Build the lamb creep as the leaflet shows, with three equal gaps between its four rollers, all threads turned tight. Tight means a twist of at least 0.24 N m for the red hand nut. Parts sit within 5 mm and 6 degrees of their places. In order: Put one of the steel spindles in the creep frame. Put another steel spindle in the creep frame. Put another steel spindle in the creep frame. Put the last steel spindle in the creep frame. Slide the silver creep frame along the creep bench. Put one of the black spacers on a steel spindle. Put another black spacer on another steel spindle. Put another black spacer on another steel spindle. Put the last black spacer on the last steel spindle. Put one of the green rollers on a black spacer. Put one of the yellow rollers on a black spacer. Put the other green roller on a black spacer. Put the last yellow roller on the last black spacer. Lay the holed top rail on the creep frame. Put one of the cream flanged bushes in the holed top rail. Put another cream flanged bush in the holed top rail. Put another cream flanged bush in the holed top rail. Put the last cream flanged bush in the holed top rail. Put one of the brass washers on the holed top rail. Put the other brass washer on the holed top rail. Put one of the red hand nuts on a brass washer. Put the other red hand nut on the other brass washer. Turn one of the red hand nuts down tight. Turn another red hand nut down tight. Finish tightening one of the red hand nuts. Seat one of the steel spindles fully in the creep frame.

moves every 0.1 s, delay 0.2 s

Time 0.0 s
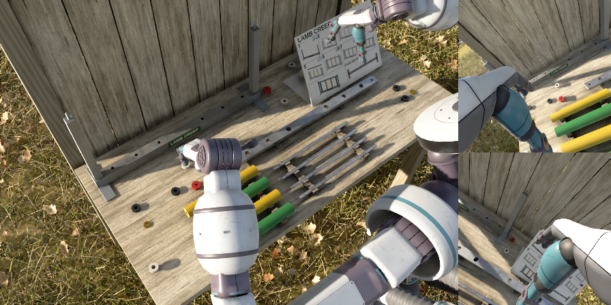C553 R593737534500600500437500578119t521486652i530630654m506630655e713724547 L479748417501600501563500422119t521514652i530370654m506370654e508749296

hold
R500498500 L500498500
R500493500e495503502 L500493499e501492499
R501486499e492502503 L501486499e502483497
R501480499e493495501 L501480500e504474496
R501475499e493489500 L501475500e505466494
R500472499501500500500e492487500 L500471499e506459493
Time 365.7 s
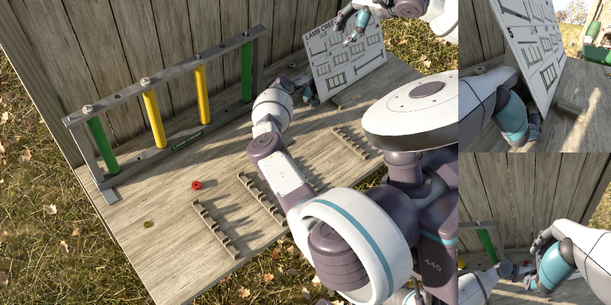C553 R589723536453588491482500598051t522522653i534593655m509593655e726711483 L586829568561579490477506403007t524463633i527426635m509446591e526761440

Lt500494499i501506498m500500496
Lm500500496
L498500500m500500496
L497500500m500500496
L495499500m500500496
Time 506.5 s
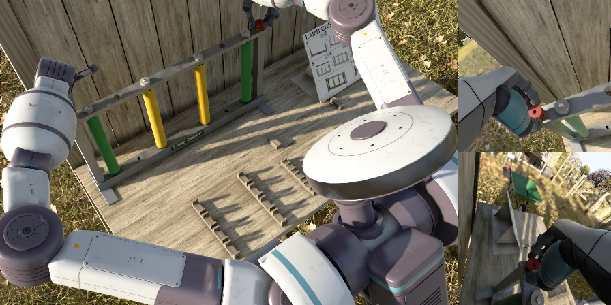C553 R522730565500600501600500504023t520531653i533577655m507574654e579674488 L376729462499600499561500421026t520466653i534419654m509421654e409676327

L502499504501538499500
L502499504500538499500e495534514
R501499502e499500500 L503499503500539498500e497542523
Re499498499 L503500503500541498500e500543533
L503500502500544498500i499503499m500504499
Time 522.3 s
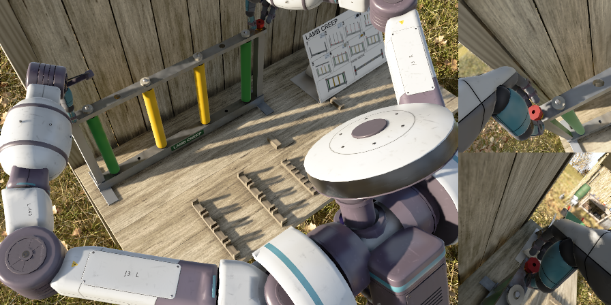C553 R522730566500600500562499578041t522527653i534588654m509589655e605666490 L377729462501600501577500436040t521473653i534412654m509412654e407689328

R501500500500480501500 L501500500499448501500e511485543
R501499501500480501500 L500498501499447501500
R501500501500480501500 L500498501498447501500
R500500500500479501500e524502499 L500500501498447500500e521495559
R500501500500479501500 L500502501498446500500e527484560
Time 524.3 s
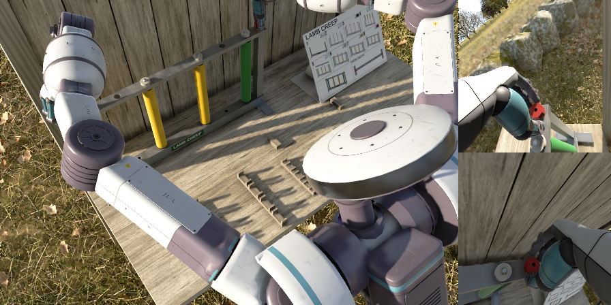C553 R522730567500600501499499600034t521527653i534582654m509581654e627668489 L377729462500600501550500587040t521473653i534412654m509412654e428674378

Ri500495500m500496500
Ri500495500m500495500
Ri499500500
Ri500501500m500495500
R500500500t501509499i499496499m500498499
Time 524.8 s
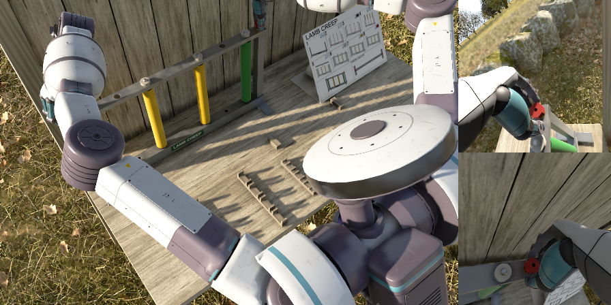C553 R522730567499600501499499600030t521526653i534578655m509576655e627668489 L377729462500600501550500587040t521473653i534412654m509412654e428674378

R499500499t502523495i499488497m500492496
Rt502525494i498488496m500491495
R499499499t502525493i498488496m499490495
Rt503528492i498486495m499488494
hold
R499499500t503529492i498485495m499487494
R499499500500501500500t504534489i497483494m499485493
R499499500500503500500t504536488i497482493m499484492
R499499500500507500500
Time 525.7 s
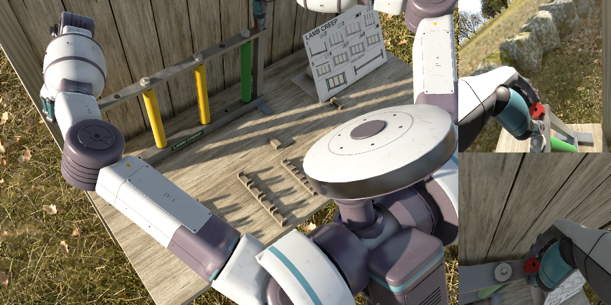C553 R522730567500600501499499600025t521530653i534576655m508575654e627668489 L377729462500600501550500587040t521473653i534412654m509412654e428674378

R499499500500511500500t505536488
R499499500500513500500
R499499500500515500500e483493500
R499499500500515499500
R499499500500515499500
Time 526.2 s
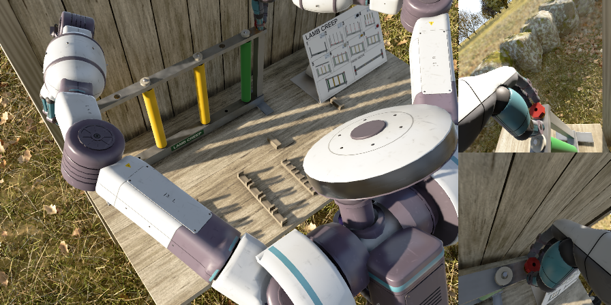C553 R522730566499600501518500598024t519531653i535576654m508574653e622666489 L377729462500600501550500587040t521473653i534412654m509412654e428674378

R499499500500515500500t508535488i496482493m500485493
R500499501500515500500 L500500500
R500499501500515500500
R499499501500515500500t509536488
R499499501500515500500e481496499
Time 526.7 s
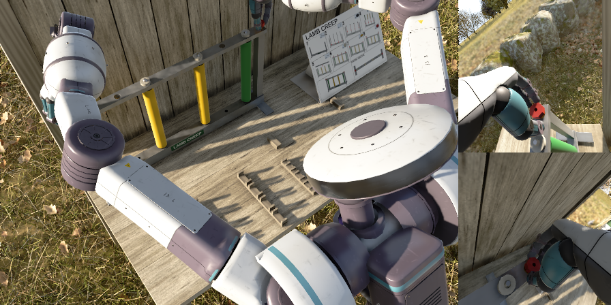C553 R522730566499600501543500590024t519531653i535576654m509574653e614666490 L377728462500600501550500587040t521473653i534412654m509412654e428674378

R499499501500514499500
R499499501500515499500
R499499501500515500500
R499499501500515500500
R499499501500515500500
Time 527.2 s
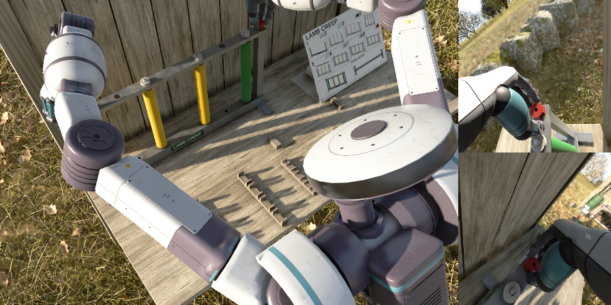C553 R522730566500600500563500578024t519531653i535576654m509574653e606665489 L377728462500600501550500587040t521473653i534412654m509412654e428674378

R499499501500512499500t510536488i495481493
hold
hold
hold
R499499502501502500500
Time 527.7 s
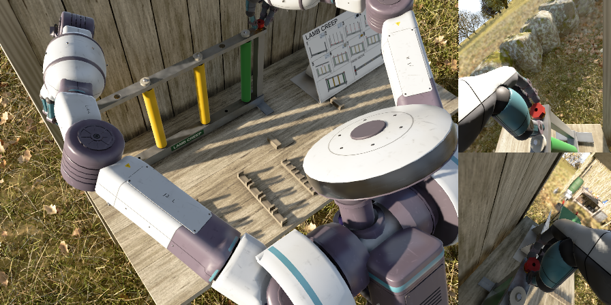C553 R522730566500600500576500565024t521531653i534576654m509574653e601666489 L377729462500600501550500587040t521473653i534412654m509412654e428674378

R499499502501505500500
R499499502500509500500
R499499502500513500500e483501499
R499499502500515500500
R499499502500515500500
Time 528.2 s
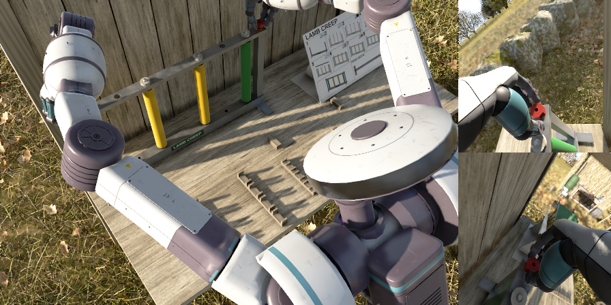C553 R522730566500600501583500556024t521530653i534577655m509574653e597667489 L377728462500600501550500587040t521473653i534412654m509412654e428674378

R499499502500515500500
R500499502500515500500
R500499502500515500500
R500499503500515500500
R500499503500515499500e480504496
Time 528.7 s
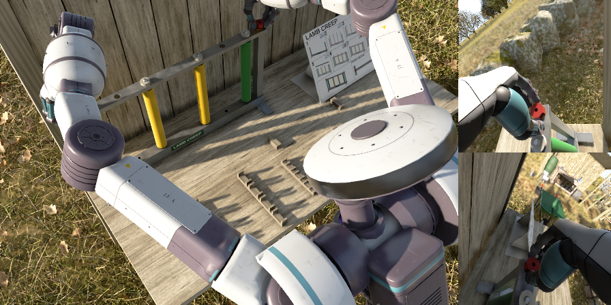C553 R522730565499600500594501535024t521530653i534577655m509574653e589670489 L377728462500600501550500587040t521473653i534412654m509412654e428674378

R500499503501515499500
R500499502501515500500
R500499503500514500500
R500499503500510500500
Rm499486493
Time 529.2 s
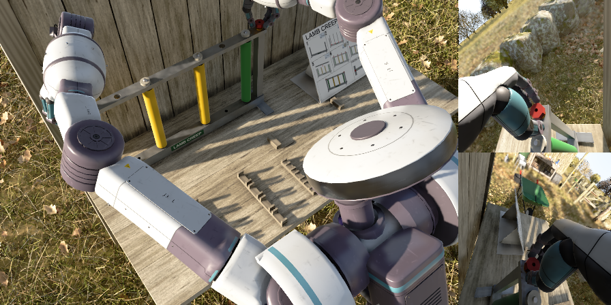C553 R522730565499600501599500510024t521530653i534577655m509574653e581673488 L377729462500600501550500587040t521473653i534412654m509412654e428674378

hold
R501499503500500500500
Lt500499500m500501500
Lt500495500i500503500m500504500
L499501500500501500500
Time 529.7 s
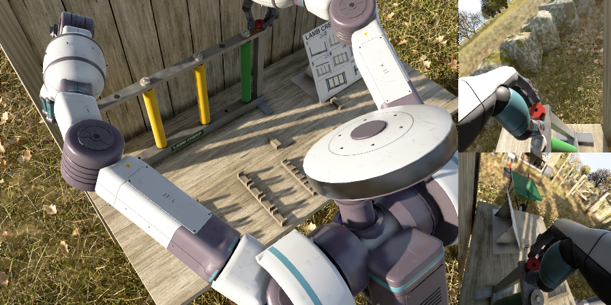C553 R522731565500600501600500505024t521531653i534577655m508574653e579674488 L377728462500600501550500587040t521472653i534412654m509412654e428674378

L499500499500502500500t500496500i500503500m500504500
L499500499500504500500t500496500i500503500m500504500
L499500500500508500500i500503500m500504500
L499501500500513500500t500501500i500503500m500504500
L499500500500521500500i500499500m500504500
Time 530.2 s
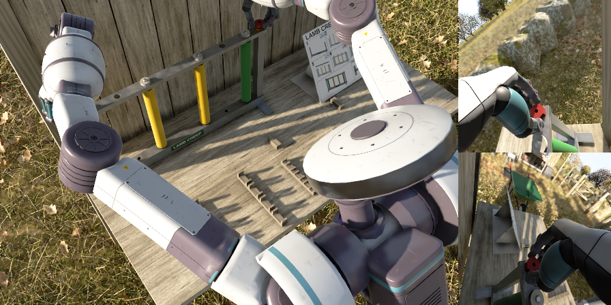C553 R522731565500600501600500505024t521531653i534577655m508574653e579674488 L376729461500600501555500584029t522467653i534416654m509418654e426673376

L499500501500531500500m500504500e486489468
L499500502500542500500m501504500
L500500501500550500500t500496500i500502500m501500500e479490446
Ri496479492m500487494 L500500502501555499500t500491498i499505499m500502498
L500500503501556499500t501486497i499507499m500505498e479503441
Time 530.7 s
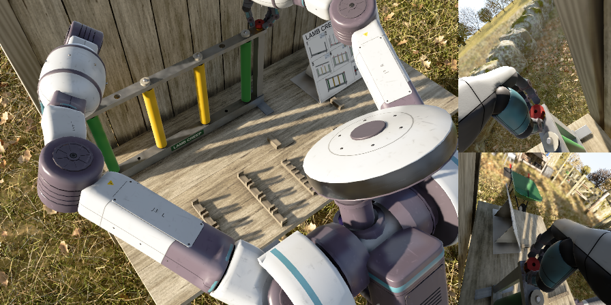C553 R522730565500600501600500505024t521531653i534577655m508574653e579674488 L376729461499600499593501536029t522468653i534416654m509422655e419669358

L500501503501555499500m499507497e482508444
L500500503502554499500
L501500503502551499500e486519457
L501500503502546499500
L501500504501542499500e493517479
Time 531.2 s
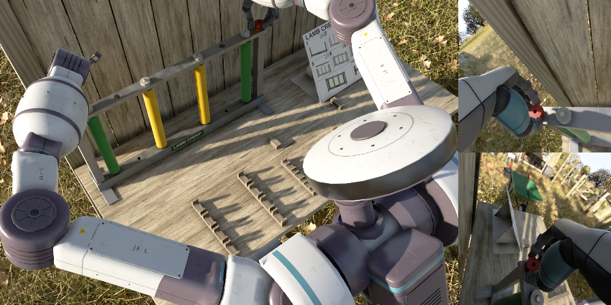C553 R522730565500600501600500505024t522531653i533577655m508574654e579674488 L376729461500600499582500443026t520465653i533418654m508421654e410674332

L502500504501539499500e494518489
L502500504501538499500e496516496
L502500504501538499500e495525504
L503499504500539499500t504487497e495536513
Re499500500 L503499504500539499500e497542522
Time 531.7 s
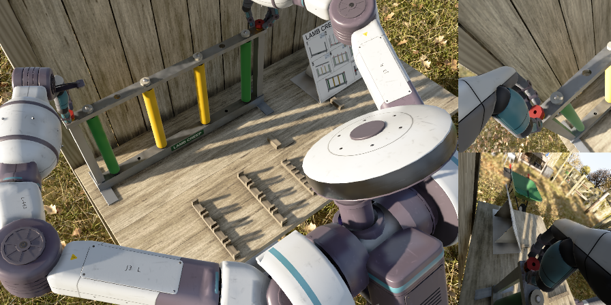C553 R522730565500600501600500505024t522531653i533577655m508574654e579674488 L376729462499600500518501402026t520467653i533419654m508422654e407683326

L503501503500541499500e500540534
L503501502499544499500i500503499m501503499
L504501502499547499500
L505501503499548499500
L505501502498546499500
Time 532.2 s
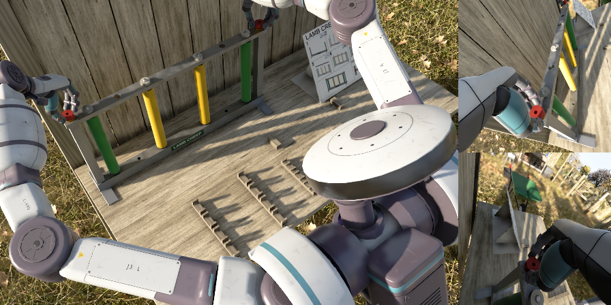C553 R522730565500600501600500505024t522531653i533577655m508574654e580674488 L376728462499600502451501413026t522467653i534419654m509422654e408699343

L505500502498531499500
L505500502498514499500
hold
Lt501486497
L501500501500500500500t501485497
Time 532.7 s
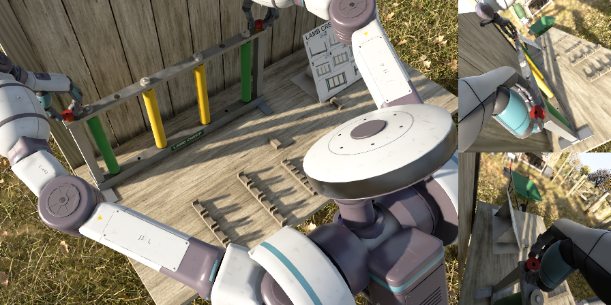C553 R522730565500600501600500505024t522531653i533577655m508574654e579674488 L376728463500600503418501443026t522468653i534419654m509423654e415697362

hold
hold
Rt506536488m500488495
L500500501500500500500
hold
hold
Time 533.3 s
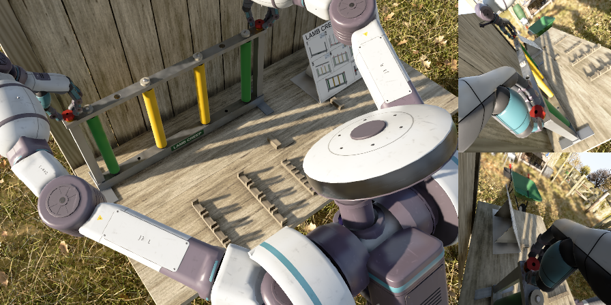C553 R522730565500600501600500505024t522531653i533577655m508574654e579674488 L375728462499600504418502443026t523466653i534418654m509422654e414698362

Lt499488497m500505498
hold
Rt503519495i498489496m500494497 L503501501498499500500t500494498i499503499m500502499
R500499503t500501500i500499500m500499500 L504501501497499499500t501500500i500500501m499500500
R500499503500499500500t500499500i500501500m500501500 L505501501497499499500t501500500i500499500m500499500
R500499503500498500500 L504501501497498499500t501500500i500498500
R500500503500493500500t501499500i499500500m500500499 L502501500498493500500m501498500
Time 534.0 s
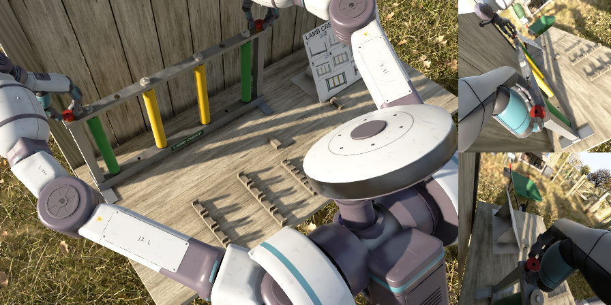C553 R522730565500600501600500505028t521529653i534579655m508576655e579674488 L376728463499600502418501442030t522469654i534418655m509422654e414698362

R499500502500486500500i500501500m500500499 L501501499499486500500t501498499i500498500m500498500
R499500500500481500500t500495500i500505500m500504500 L500501498499475500500t501501499i500495500m500494500
R499499499500480501500t500494500i500511499m501512500e524487501 L500501498500462499500t501502499i500495500m500492500e481505446
R500500500500480501500t500497500i500511499m502513500 L501500499500454499500t500502500i500497500e484497437
R501500500500482501500t500501500i500505499 L502500498501454499500
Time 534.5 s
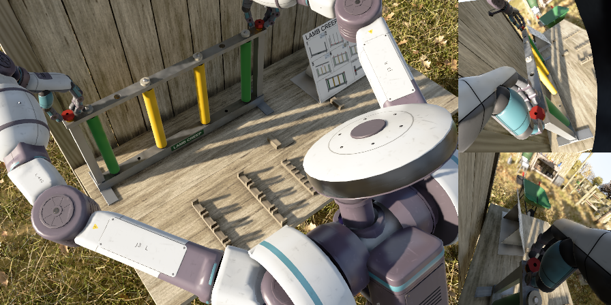C553 R521730566500600500597500526034t521527653i533582655m507580654e586670489 L376728463499600500436499423036t522471653i534413654m509417654e409699348

R501499500500483501500t500503500m501502500 L503500499501456499500e492491456
R501501501500484500500i500498500m500498500 L502503500501458499500
R500501501500484500500 L501502500501458500500t499499500
R499499500501484501500 L501501500501459500500e499485485
R500500500500484501500e519494500 L501500500500459500500
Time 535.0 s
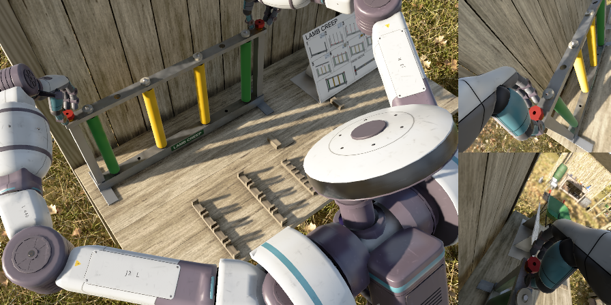C553 R522730566500600500584500555042t522527653i533589654m509589654e596667489 L377729462500600500509500400041t522473653i534412654m509412654e406695328

R501500499500484500500 L501500500500459500500e503480504
R501499501500483500500 L501500500500456500500
R501502500500482500500 L500503500499453500500e506482522
R500500501500481501500 L500501501499450501500
R500500500500480501500 L500500501499448501500
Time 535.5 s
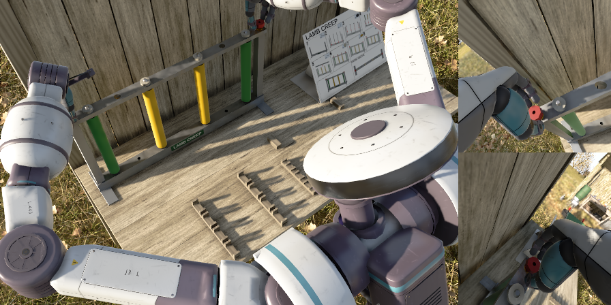C553 R522730566500600501561499579041t522527653i533589654m509588654e606665489 L377729462501600501580499440040t521472653i534412654m509412654e407686330

R501501501500480501500 L500502500499447501500e513490549
R501500500500480501500 L500501501498446501500
R500499500500479500500e523501499 L500500501498446501500e521492559
R500500500500479500500 L501501500498446501500e524493560
R500500501500479501500 L501501500498446501500e531483560
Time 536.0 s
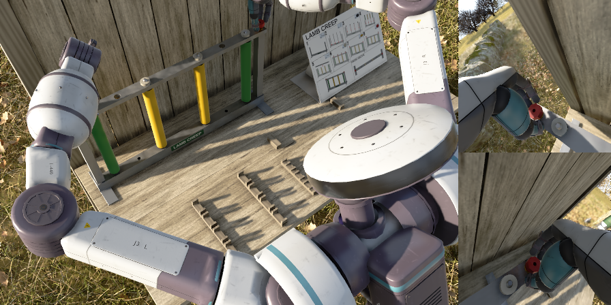C553 R522730566500600501528499596041t522527653i533588654m509588654e619666489 L377729462501600502596498528040t521472653i534412654m509412654e414681354

R500500500499480501500 L501502500497446500500e539478562
R501501500499484501500 L500498500498457501500e535480550
R501499500500492501500 L500495500498477501500
hold
hold
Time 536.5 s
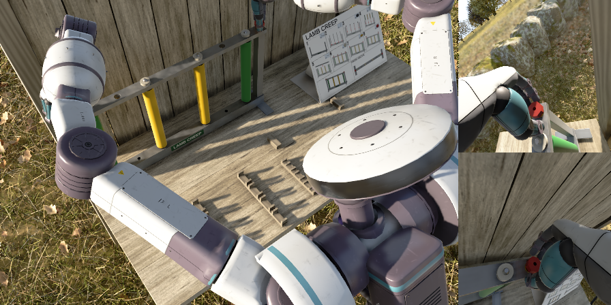C553 R522730566500600500499500600041t522527653i533588654m509588654e627668489 L377729463500600502552499586040t521472653i534411654m509412654e428674378

hold
hold
hold
R501502502
hold
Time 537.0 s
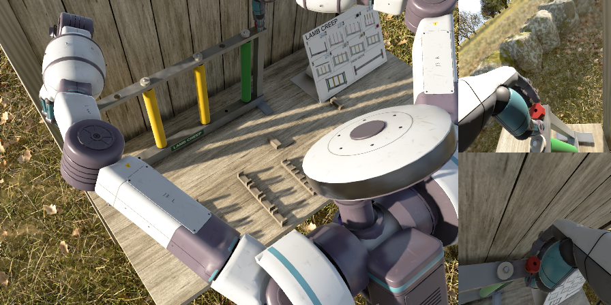C553 R522730566500600501499499600041t522527653i533588654m509588654e627668489 L377729462500600500550500587040t521472653i534411654m509412654e428674379

hold
hold
hold
R500500501t500501500m500499500
Rt500504500i500496500m500495500
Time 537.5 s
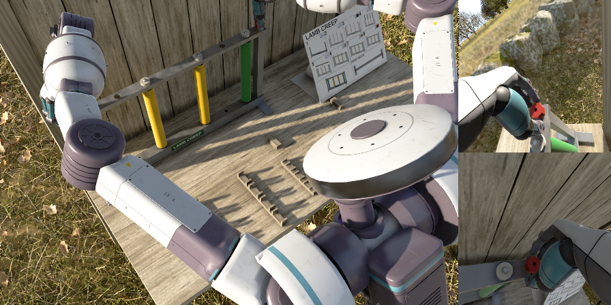C553 R522730566500600501499499600041t522527653i533588654m509588654e627668489 L377729462500600500550500587040t521472653i534411654m509412654e428674379

R500500502
R500500502t500504500m500495500
Rt500499500i500496500m500495500
Rm500495500
Ri500496500m500495500
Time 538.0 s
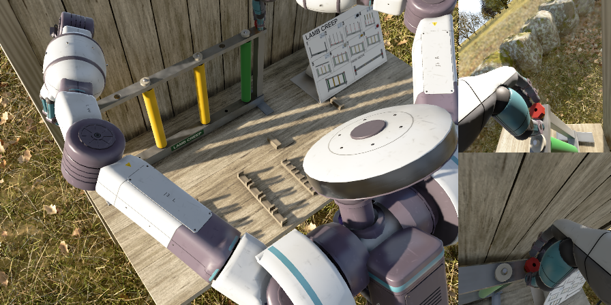C553 R522730567500600500499500600034t522529653i533584654m509582654e627668489 L377729462500600500550500587040t521472653i534411654m509412654e428674379

Ri500496500m500495500
Ri500496500m500495500
Rt500501500i500496500m500495500
Ri500496500m500498500
Rt500508499i500498500m500497499
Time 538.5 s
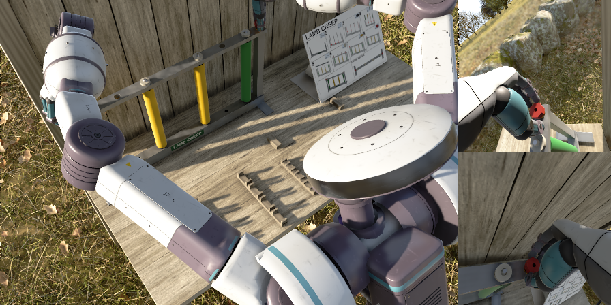C553 R522730567500600501499499600028t521528653i534578655m509575655e627668489 L377729462500600500550500587040t521472653i534411654m509412654e428674379

R499500499t502523495i499492498m499491496
Rt503535489i498486494m499485492
Rt504537487i498484493m499483491
Rt504538487i497481493m499481491 L500500500
R499499500
L500500500
R499499500500501500500
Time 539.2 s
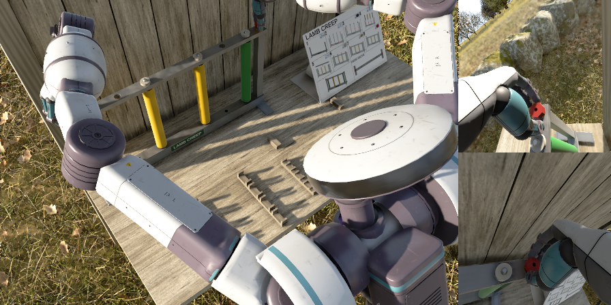C553 R522730567500600500499500600024t521531653i534577654m510574654e627668489 L377729462500600500550500587040t521472653i534411654m509412654e428674379

R499499500500503500500
R499499500500507500500
R499499499500511500500
R499499499500513500500e485493500
R499499500500514500500
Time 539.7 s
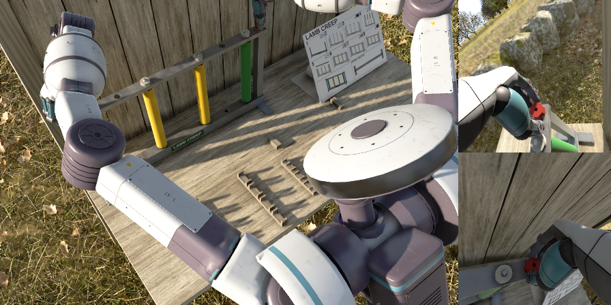C553 R522730566499600500511500599024t520531653i534577654m510574654e625668489 L377729462500600500550500587040t521472653i534411654m509412654e428674379

R499499500501515500500
R499499500501515500500t507538487m497481491
R499499500500515499500
R499499500500515499500
R499499500500515500500e484496499
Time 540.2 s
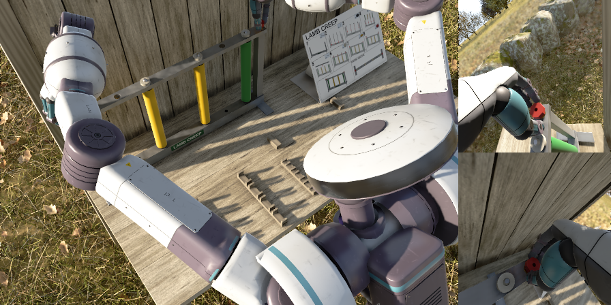C553 R522730566500600500536500593023t521531653i533577654m508573654e617666490 L377729462500600500550500587040t521472653i534411654m509412654e428674379

R499499500500515500500
R500499500500515500500
R500499500500515499500
R499499500500515499500
R499499500500515500500
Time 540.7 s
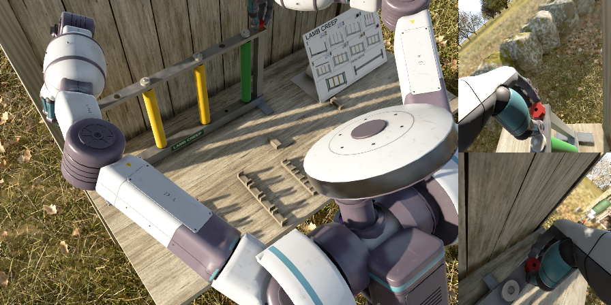C553 R522730566500600500559500581023t521531653i533577654m508573654e609665490 L377729462500600500550500587040t521472653i534411654m509412654e428674379

R499499500501515500500e482499499
R500499500501515500500
R499499500500511499500
R499499501500506499500
hold
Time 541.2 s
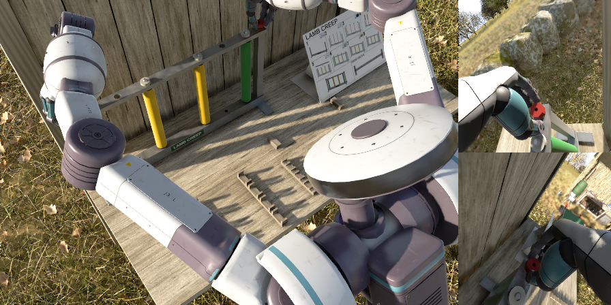C553 R522731566499600501575500566023t521531653i533577654m508573654e601666489 L377729462500600500550500587040t521472653i534411654m509412654e428674379

hold
R500499501500502500500
R500499501500505500500
R499499501500509500500
R499499501500512500500
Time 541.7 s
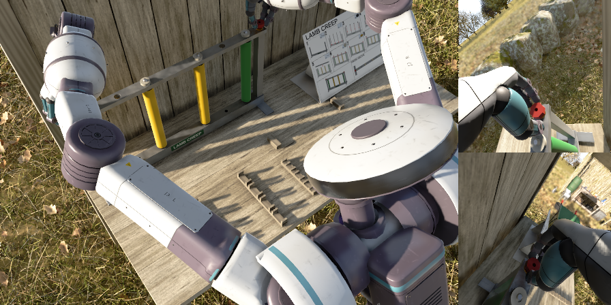C553 R522730566500600501578500563023t521531653i533577654m508573654e599666489 L377729462500600500550500587040t521472653i534411654m509412654e428674379

R500499501500514500500
R500499501500515500500e483502498
R500499501500515500500
R499499501501515499500
R499499501501515499500
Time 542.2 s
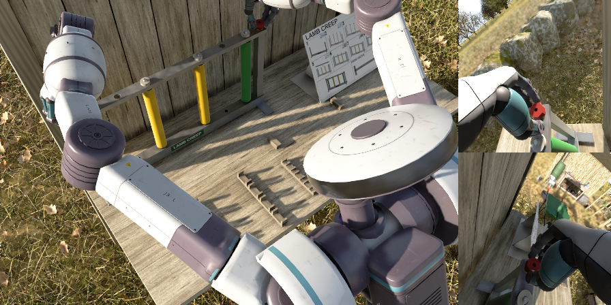C553 R522731566499600500590501543023t521531653i533577654m508573654e592668489 L377729462500600500550500587040t521472653i534411654m509412654e428674379

R500499501500515500500
R500499501500515500500
R500499501500515500500
R500499501500515500500
R500499501500514500500
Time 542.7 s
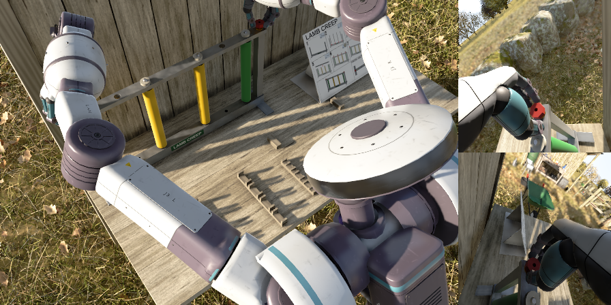C553 R522731565499600501598500518023t521531653i533577654m508573654e584672489 L377729462500600500550500587040t521472653i534411654m509412654e428674379

R500499501500509499500
hold
hold
L500500500t500498500i500501500m500501500
L499500499500501500500t500495500i500504500m500504500
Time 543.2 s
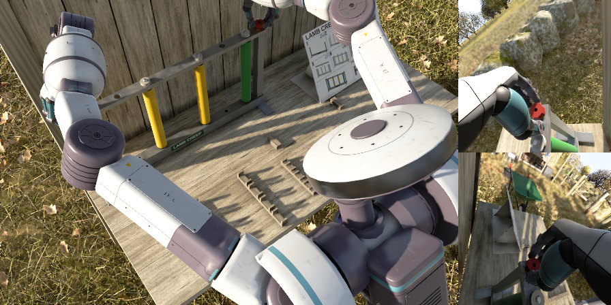C553 R522731565500600500600500505023t521531653i533577654m508573654e579674488 L377729462500600500550500587040t521472653i534412654m509412654e428674379

L499500499500502500500m500504500
L499500499501504500500t500496500i500504500m500504500
L499500499501507500500t500496500i500504500m500504500
L499500499500512500500i500499500m500504500
L499500500500522500500t500501500m500504500
L499500501500531500500m500504500e487487469
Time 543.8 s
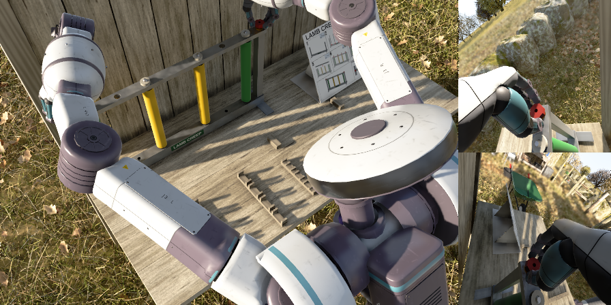C553 R522731565500600500600500505023t521531653i533577654m508573654e579674488 L376729461500600501557499582030t522467653i534417654m509418654e426672374

L499500500500542500500t500497499i499502500m500501500
L499500501501551500500t501491498i499505499m500502499e478491446
L499500501501555500500t501486497i499507499m500504498
L499500502501555500500t501486497i499507499m500505498e479503441
L499500503501555499500m500506498
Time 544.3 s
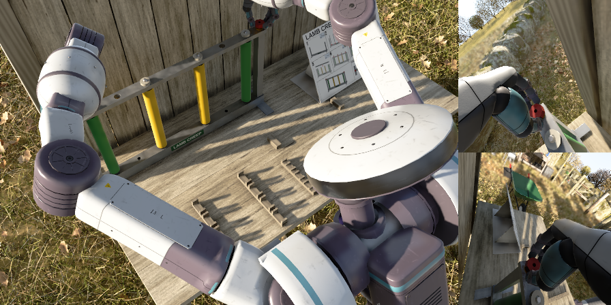C553 R522731565500600500600500505023t521531653i533577654m508573654e579675488 L376729461500600499596500526027t521465653i533416654m509420654e417668352

L500500503502555499500e483515449
L500500503502551499500t504487497
L501499503502546499500e490518469
L501500504501542499500
L502500504501539499500
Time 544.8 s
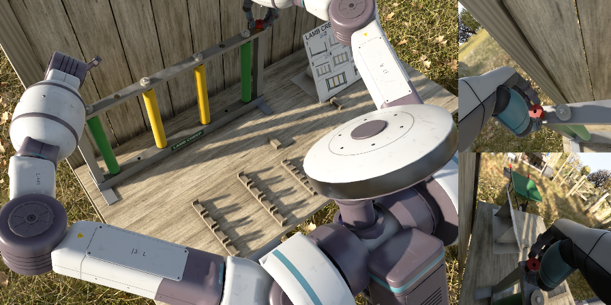C553 R522731565500600501600500505023t521532653i533577654m508573654e579674488 L376729461499600499572500431026t520465653i533417655m509420654e409675329

L502499504501538498500e496516495
L502499504501538498500e496522503
Re498496498 L503499504501538499500e495535513
Re498496498 L503500504500539499500e496544523
L503500504500541498500e500540535
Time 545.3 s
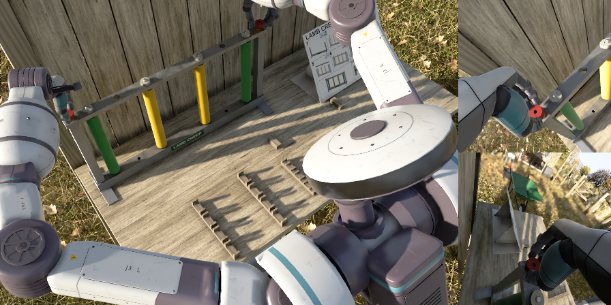C553 R522731565500600501600500505023t521532653i533577654m508573654e579674488 L376729462499600500518500402026t520466653i533418654m509421654e407687327

L504500503499544498500
L505500503499546498500
L505500503499548499500
L505500502499547499500
L506500502499532499500i500504499m500503499
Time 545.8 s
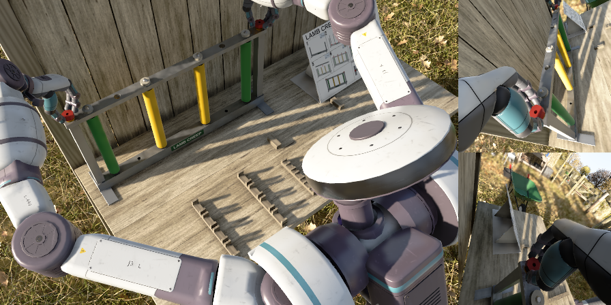C553 R522731565500600501600500505023t521532653i533577654m508573654e579674488 L376729462499600502445501417026t521466653i533418654m509422654e410698349

hold
L505500501498503499500t502484496i500503499m500502499
hold
hold
R500499502t505531490i498484494m500486493 L504500501t502487497i500502499m500502499
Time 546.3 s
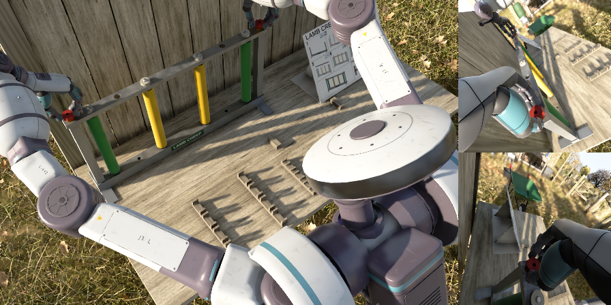C553 R522731565500600501600500505023t521532653i533577654m508573654e579674488 L376729462499600502418500443026t521467653i533419654m509422654e415697362

R500499502500499501500t502512497i499494498m500494498 L503500501499499499500t501495499i500501500m500501500
R499499502501498501500t500499500i500501500m499500500 L503500500499498499500t500501500i500500501m500499500
R499499502501496500500m499500500 L503500500499496499500i500499500
R499500501500490500500t500499500 L502501500499490499500m500499500e493499484
R498500501500484500500i500500499m501500500 L500501499500482499500t501500500i500498500m500499500
